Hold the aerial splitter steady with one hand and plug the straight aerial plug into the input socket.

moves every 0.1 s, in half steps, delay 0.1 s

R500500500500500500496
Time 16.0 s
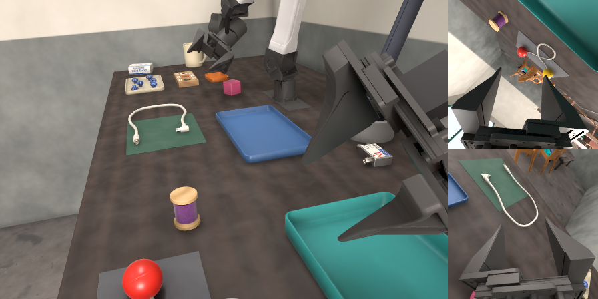C526 R477541481436548440427439530075 L518541314419558513521549415075

R498500498500498498500 L499502506500504498500
R494498499501498496496 L495504517499508496497
R489498498501496494500 L495506534497516495500
R485498495502494489496 L492506549494524493500
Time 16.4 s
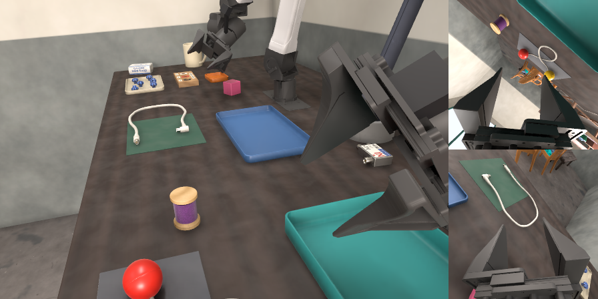C526 R477541481437549440426440529067 L517542316420559515519548414072

R478496492501492485500 L493508563492530491500
R472496492502492481496 L492510571491536488497
R465496487504490479500 L498512578489540488500
R460498484506488478495 L504512577489540488500
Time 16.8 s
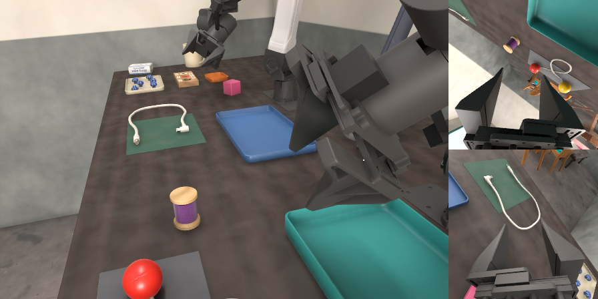C526 R472540479445555437419447524059 L515543328428564528503544410069

R457500478507488476500 L512512575487540488500
R454500475509488476496 L515510572486540491497
R453502471511488475500 L521508571486540491500
R452504467512488477496 L525508568486540493500
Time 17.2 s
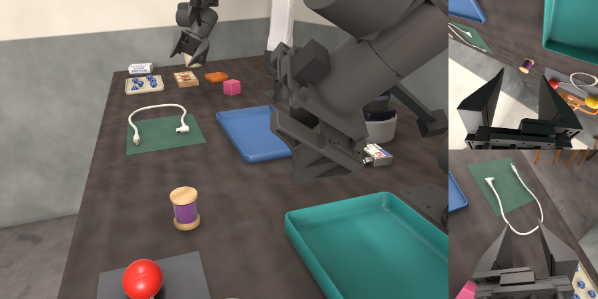C526 R465540475460565435410458514050 L517545342441570540482537409066

R455508462512488479500 L530508563484540493500
R455508458514488479496 L533508562484542493497
R455508452516488478500 L537508558483542495500
R456508446518488480500 L540510555483540495500
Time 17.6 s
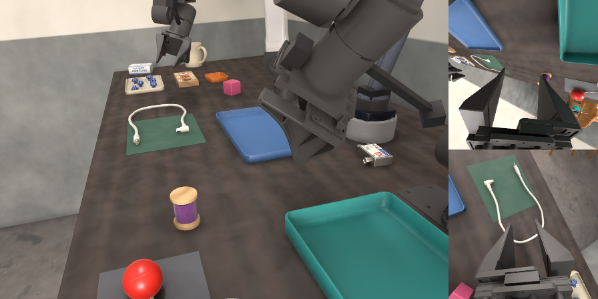C526 R456541468474574438405470503042 L522546354456577547460531413063

R459510439519490482500 L541508551483540497500
R460512437519490482500 L543506548484540499500
R466514434519490484500 L546506544484540499500
R469516431521490485500 L547506539484542501500
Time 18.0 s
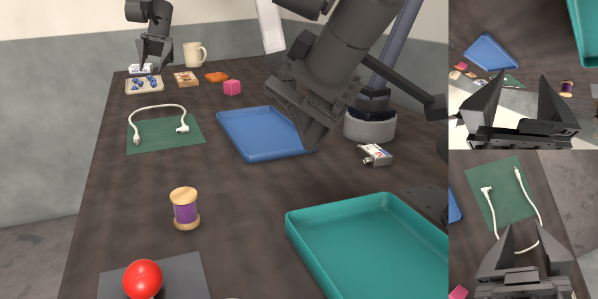C526 R449542457488583446402481493042 L530548364469582549440523424063

R473516428522490487500 L548506535484542501500
R476516425522490489500 L548504533482542504500
R481516426521492492500 L549504529482540504500
R485516428519492494500 L548504525483540506500
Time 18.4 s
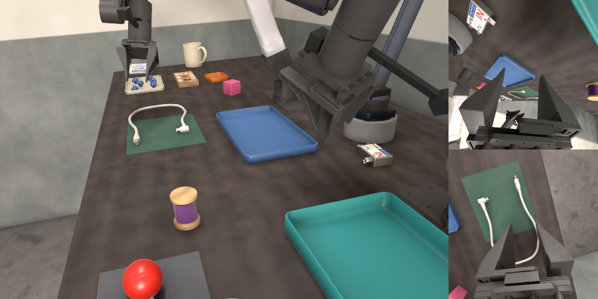C526 R444545443498590457402490484042 L539549371481586547421515440063

R490520431520494496500 L547504521485540505500
R494524434518494496500 L549506520485542507500
R498530439516494497500 L552510524485542507500
R501534445514494499500 L555514527486540509500
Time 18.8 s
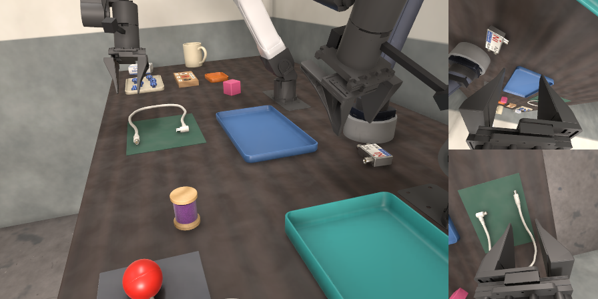C526 R442548430502594467402495479042 L548550376490590542408508462063

R501540455512496500500 L558524535488536509500
R501540467510498500500 L558534545489528508500
R500536480 L550536545493518506500
R501530487 L538532535496510503500
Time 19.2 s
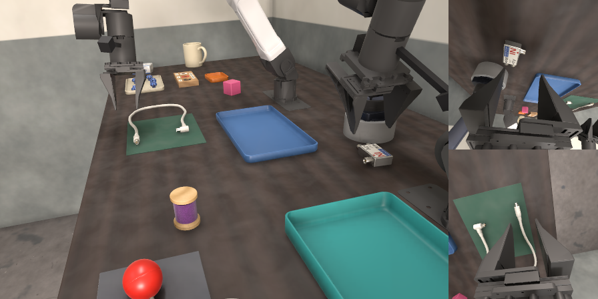C526 R443555423503596474403497475042 L558554383494593537402501482063

R501522494502500500500 L523522522
hold
hold
hold
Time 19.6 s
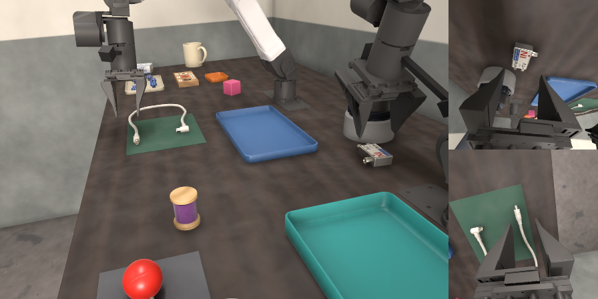C526 R443558421504597474403497475042 L562558387495593537401500486063

R504518497502500500500 L502514508500500500500
R509534496504498497500 L505528515
R518550496505496495500 L508540517500502500500
R520558498505494495500 L508546517
R518556498505496497500 L504544511
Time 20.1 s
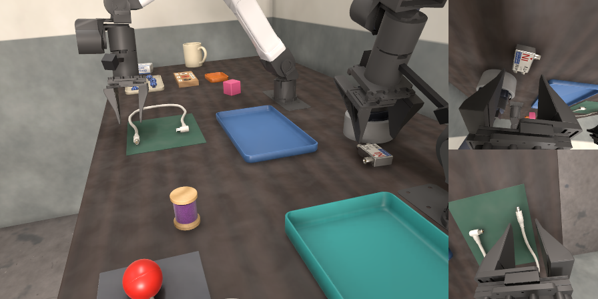C526 R445563421506597476404499474042 L563562389495593536401500486063

R512548498504496497500 L501540506500500500500
R505538497 L500534502
R502532498 L500528500
R502522500 L500518500
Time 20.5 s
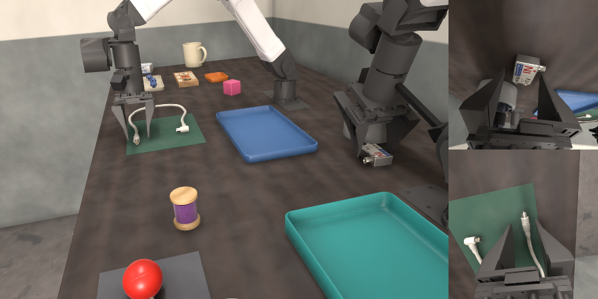C526 R447571420508597478404502472042 L564569390496593536401501487063

R502520500502500502500
R500518500502500502460 L500510500500500500460
R500518500504500501460 L498508502500500500460
R487518497503500505473 L498506502500500500460
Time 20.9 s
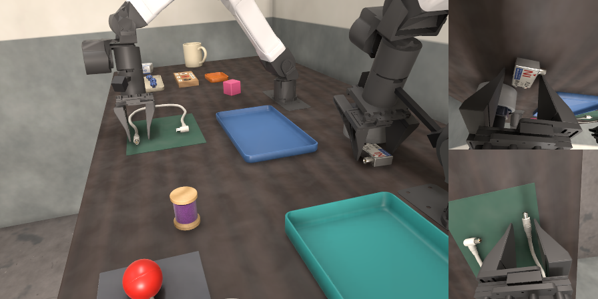C526 R449572421510597477404504472027 L564571390496593536401500487058

R500500500500500500500 L500500500
L502500500500500500503
hold
hold
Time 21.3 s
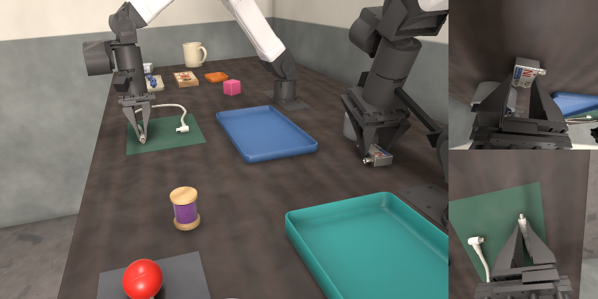C526 R450572421511597477404505471012 L564571390495593537401500487036

L502504498
hold
L502504498500500498463
hold
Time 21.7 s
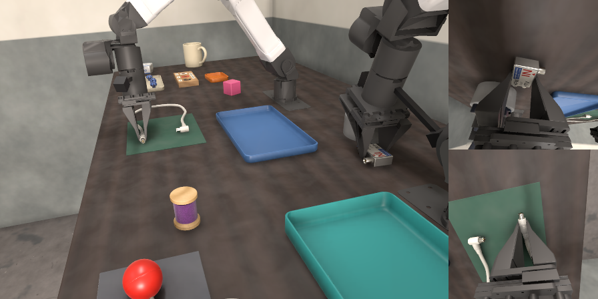C526 R450572421511597477404504472012 L564571390495593537401500487035

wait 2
R500490500498498502500 L502492500
R500476498497496505500 L500476500
R499466496490492510500 L499450504498502498500
R499464494483486516500 L494430509500504498500
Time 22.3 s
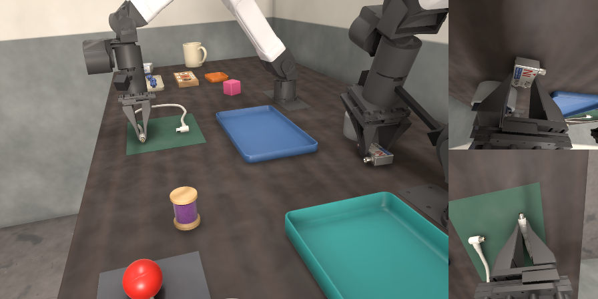C526 R449570421510597477404503471012 L564569390495593536401500487034

R500468492478480523500 L477426525500514498500
R499474494475478526500 L459432539500526498500
R502476498475478528500 L438446554501534496500
R502478498476478530500 L424460559503536495500
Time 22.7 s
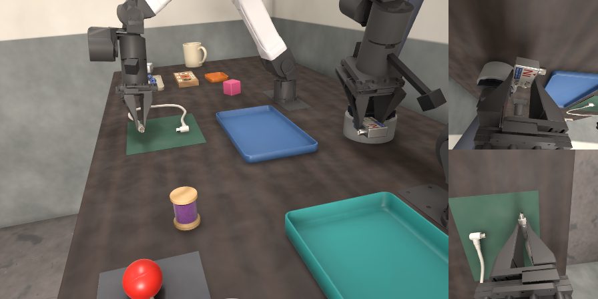C526 R449565420501594466409487461012 L560556394499593536400501495034

R504480499476476532500 L415472561507536494500
R506482501478476531500 L408482560509536496500
R509482502480476533500 L403490555512534498500
R511480502480478533500 L398496552514532499500
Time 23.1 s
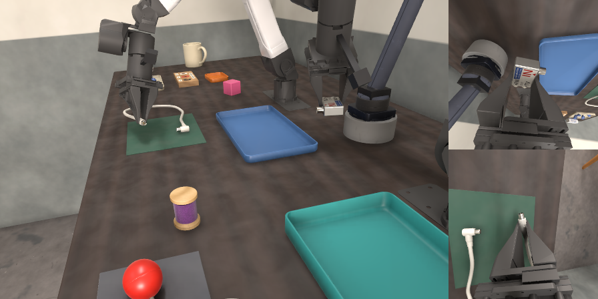C526 R450562420490587452419465452012 L545550405510592538402503518034

R511480504481478535500 L397500544516530499500
R513480503483478534500 L394504541518530500500
R513482505483476536500 L394508530521528502500
R517482505485476536500 L391510525523526503500
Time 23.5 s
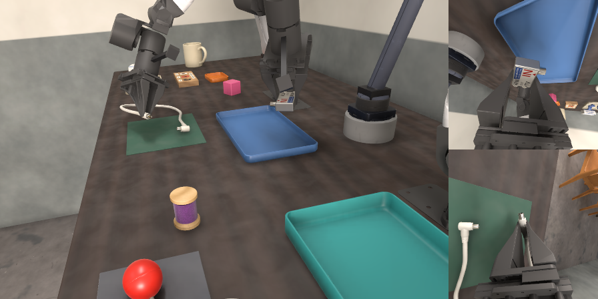C526 R452559421480578441435444448012 L525550414518588544407501537034

R522482506485478538500 L391512517524524505500
R524482505485478538500 L390512511526522507500
R526484507488478539500 L393512504524520507500
R528488506490478539500 L400510502522516508500
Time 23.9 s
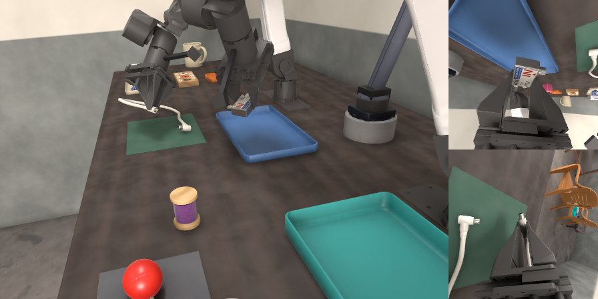C526 R456556422473567432457428446012 L505552417523581554414490550034

R531490504489480537500 L411512504520512506500
R533490499490484533500 L424514510515510505500
R532492495493488526500 L441514512511506502500
R525496493496492519500 L460510514506504501500
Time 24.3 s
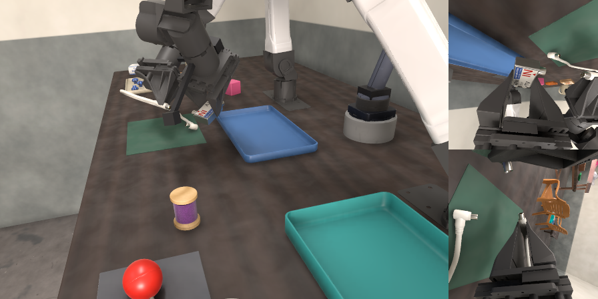C526 R462555423467557424481418447012 L487555418524575561420480556034

R517498492 L480506510
hold
hold
R500496498498498502500
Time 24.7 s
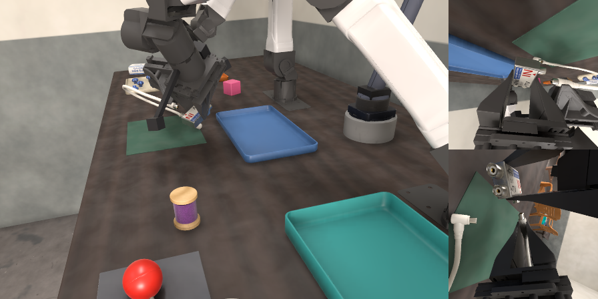C526 R465555422466553422488416448012 L482556420524574562420478556034

hold
hold
hold
hold
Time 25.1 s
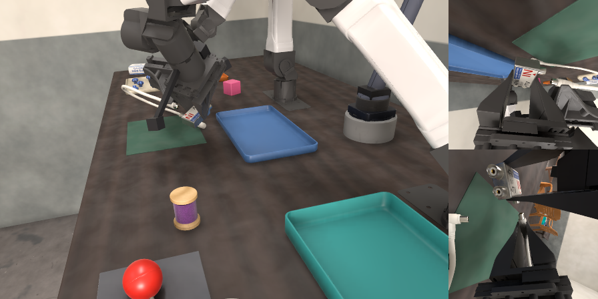C526 R465555422466553422488416448012 L482556420524574562420478556034

hold
hold
hold
hold
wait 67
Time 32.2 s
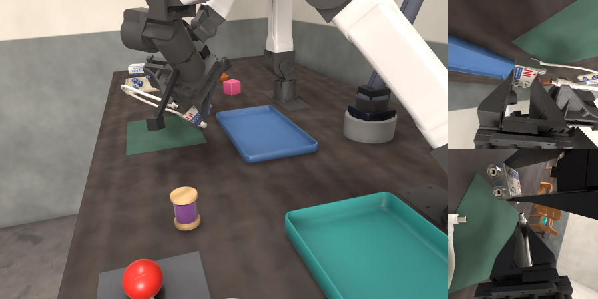C526 R465555422466553422489416448012 L482556420524574562420478556034

hold
hold
hold
hold
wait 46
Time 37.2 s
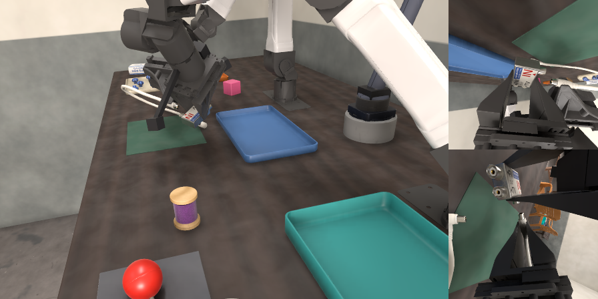C526 R465555422466553422489416448012 L482556420524574562420478556034

hold
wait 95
R499504496
R500510492498498500500
R502514489497498496500
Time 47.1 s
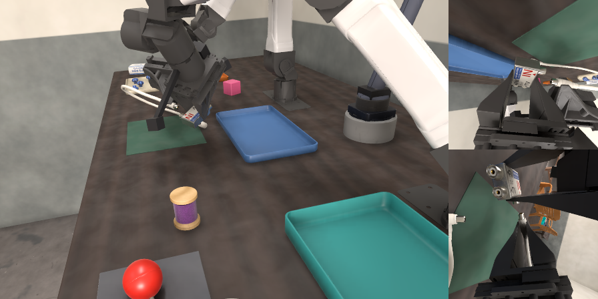C526 R465555422466553422489415448012 L482556420524574562420478556034

R502516489
R501516487497500496500
R501514487497500496500
hold
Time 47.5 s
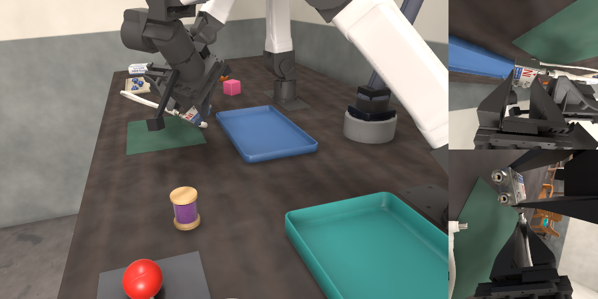C526 R466558420468553421486415449012 L482556420524574562420478556034

hold
R498500498
hold
hold
hold
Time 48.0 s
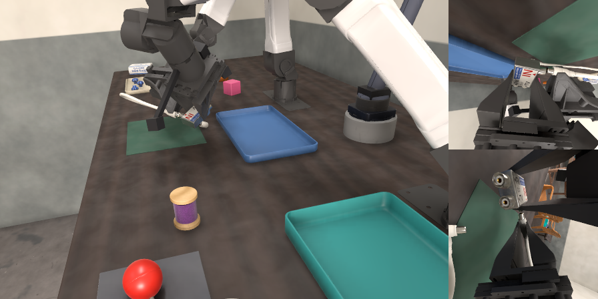C526 R466559419469553421486415449012 L482556420524574562420478556034

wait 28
R499496496
R501492494
R499492496498502502500
hold
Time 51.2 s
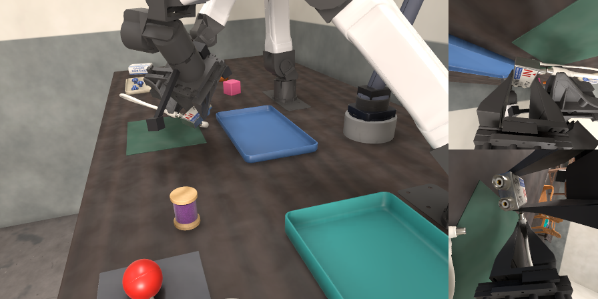C526 R466559419469553421486415449012 L482556420524574562420478556034

R500498498
R501500496
R505500495500500500500 L499498504502502502500
R509500494500498498500 L493494508505502505500
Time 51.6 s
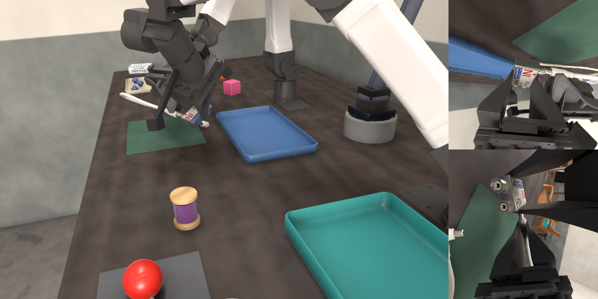C526 R467559418468553421485415449012 L482556420524574562420478556034

R515500493499496496500 L486490511508502509500
R521502492497494495500 L479486517511502512500
R519502494 L477484519
L477484519511504514500
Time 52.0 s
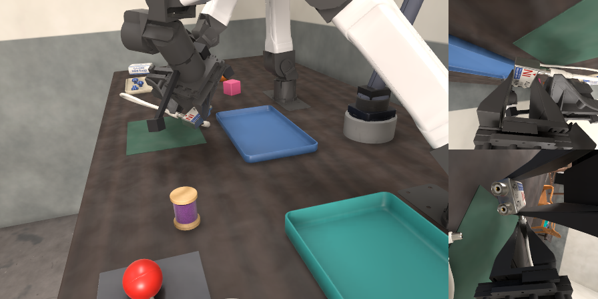C526 R468559418469553421485415449012 L482556419524574562420478556034

hold
hold
R529504492498492490500 L465476528515506521500
R545506489497488486500 L454468534520506528500
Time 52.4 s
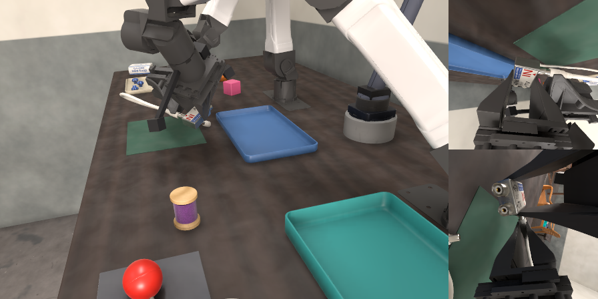C526 R468559417468552421486415449012 L482556419524575562420479556034

R556508486496484482500 L441462541524508536500
R566508484495482477500 L429454550529510543500
R574510484494478473500 L414444559533512552500
R581510485494476471500 L404432567537514560500
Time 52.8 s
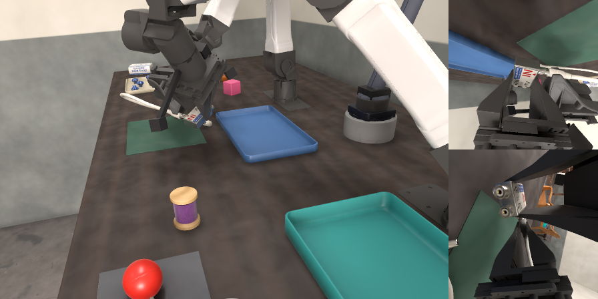C526 R470559416470552420486415449012 L482556419524575562419480556034

R589510487493474467500 L391424574543514567500
R598514490494470460500 L381416584548516574500
R609514492493468457500 L368406593552520583500
R617512492492466453500 L359396599556522591500
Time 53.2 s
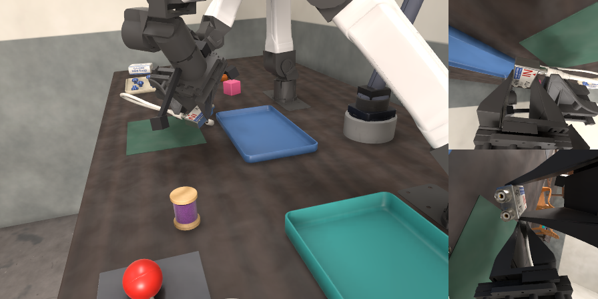C526 R471559415471552420486415450012 L482555418524575561419481555034

R627514494492462451500 L351384607559522598500
R638514494491458447500 L340374613565524605500
R643512493490456443500 L328360618568526612500
R652510493489454439500 L319348624572528618500
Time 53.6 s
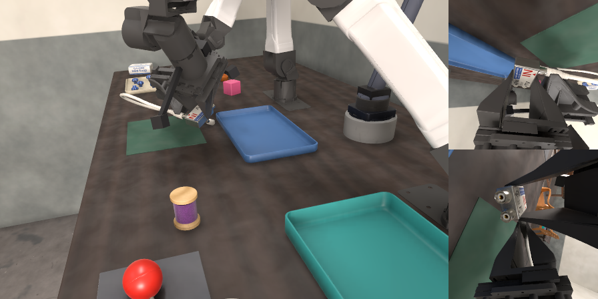C526 R472560414472552419485415450012 L482555418523576561418481554035

R660508493487452435500 L311334631576528627500
R500500500500500500500 L500500500500500500500
L500502500
hold
